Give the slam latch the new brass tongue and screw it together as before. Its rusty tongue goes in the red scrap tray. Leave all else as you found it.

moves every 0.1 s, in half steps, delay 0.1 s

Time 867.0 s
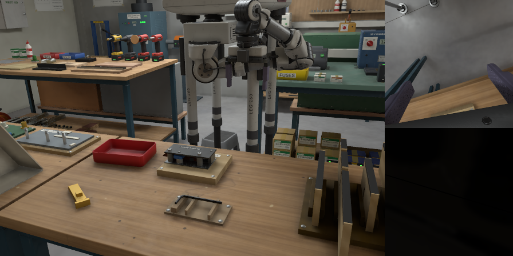C519 R542559513500600500587500450110e601543567

hold
B500501500
B499505500
B497511500
B495518500
B493523500
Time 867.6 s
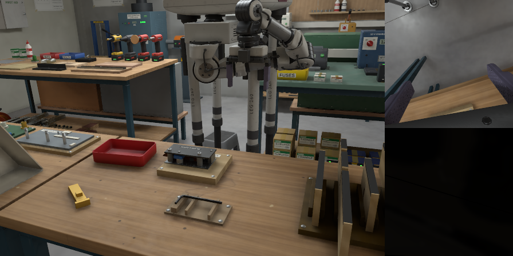C519 R544559512500600500587500450110e604543566

B492528500
B491533500
B491537500
B490540500
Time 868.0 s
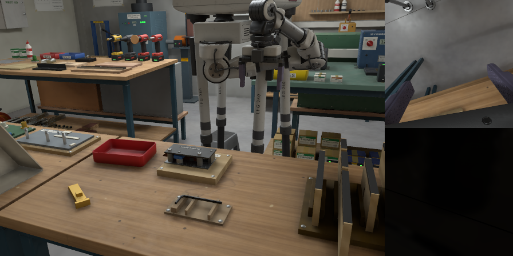C519 R556559509500600500587500450110e617543563

B489542500
B488545500
B488546500
B487547500
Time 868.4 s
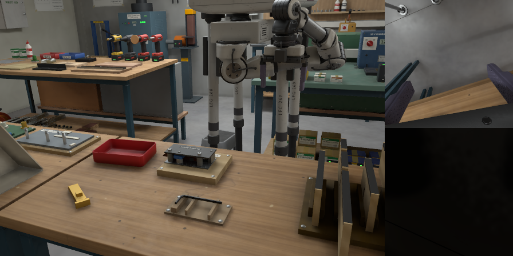C519 R573559504500600500587500450110e634543558

B488546500
B488545500
B489543500
B489540500
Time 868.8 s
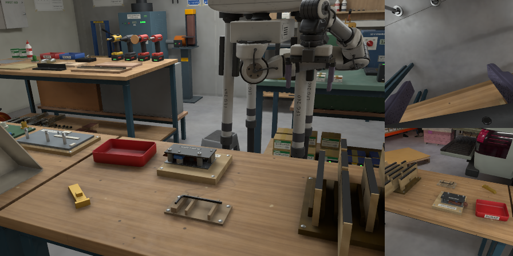C519 R592559500500600500587500450110e652543554

B490537500
B491533500
B492529499
B494524499
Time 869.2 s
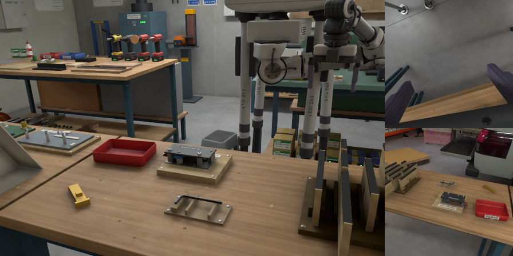C519 R605559496500600500587500450110e663543551

B495518500
B497512501
B498506500
hold
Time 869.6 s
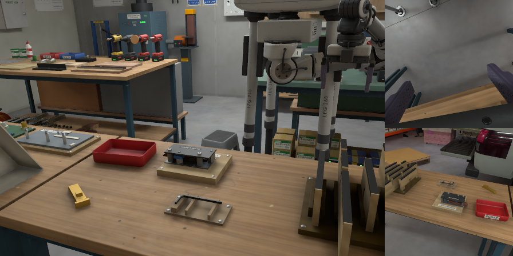C519 R613559494500600500587500450110e672543548

hold
hold
hold
R498500499500500500460
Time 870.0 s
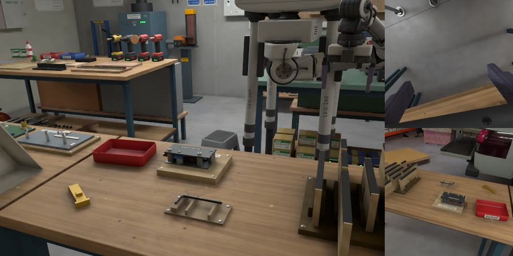C519 R613559494500600500586500450110e672543549

R490500496500500500460e497486497
R475500492500502500460e494468495
R449500485500504500500e486438485
R425498477500508500500e475416471
R397500469500510500460e462416437
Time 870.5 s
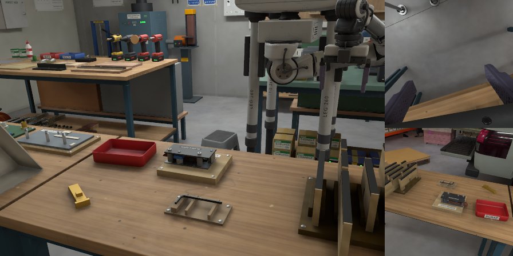C519 R606559492500600500586500448088e669532545

R380500462499510502460e448436404
R367500458499510502460e436458378
R362500457499512502460e424470371
R360500457499512502463
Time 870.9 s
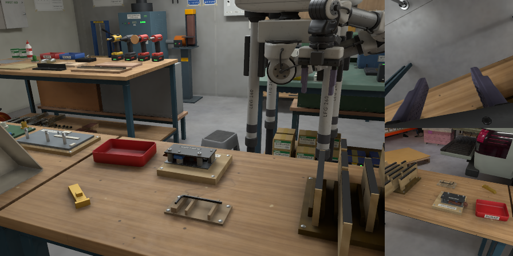C519 R586559485500600500582500443057e661523530

R362500457499512502500
R362500457499512502500e393482391
R362500457500512500500e384504389
R360500457499512502500e378510399
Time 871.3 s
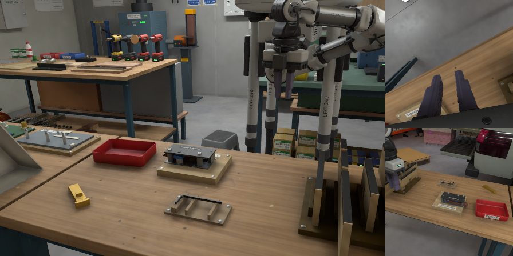C519 R556559475500600500577500436020e637517500

R361502459499512502500e374502420
R362500457499512502500e372494437
R362500457500512500500e367494448
R362500457499512502500
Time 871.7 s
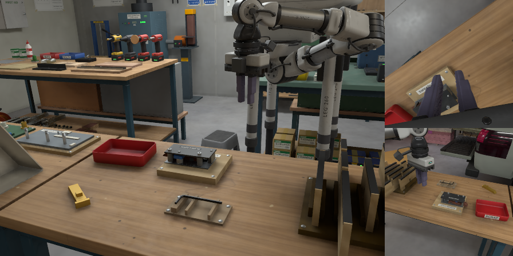C519 R532559468500600500572500430020e618517489

R362502457499512502500
R365510457499510502500
R368522460500510500500
R385546464499510502500
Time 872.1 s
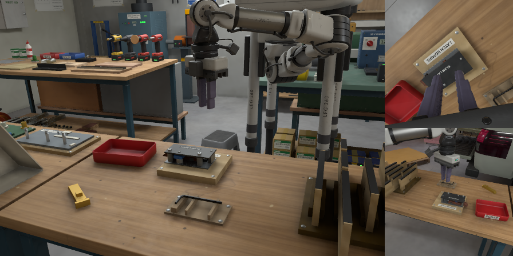C519 R502560458500600501566500425020e584519480

R404564470499508502500
R435564478499506502500
R459548486
R482526493
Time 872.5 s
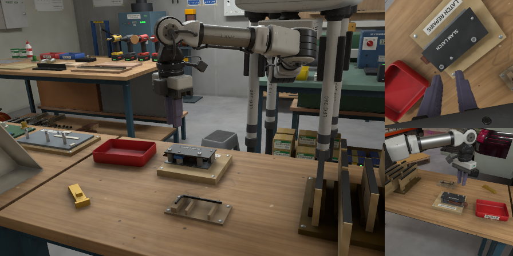C519 R484571453500600501561500421020e569526479

R494510498
hold
hold
R498506506
R497518513498500499500
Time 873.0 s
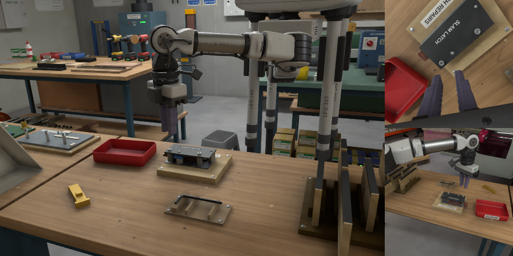C519 R483573452500600500561500421020e568527479

R496542517
R497560516
R499562510
R499548504
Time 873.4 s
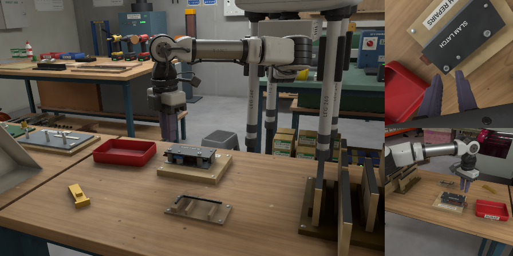C519 R482582455500600500561500421020e569531477

R500528500
R500514500
hold
hold
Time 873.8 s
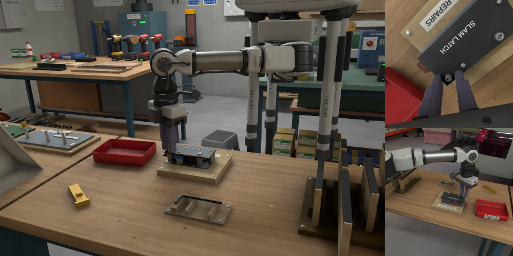C519 R482587455500600500561500421020e570533477

R500498500500500500480
hold
R500500500
hold
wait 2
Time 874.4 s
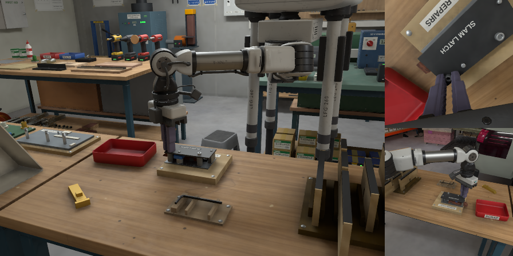C519 R482587455500600500561500421009e570533477

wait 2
R500500500500452500500
R500500500500402500500
R500500500499372502500
R500500500499370502500e500476506
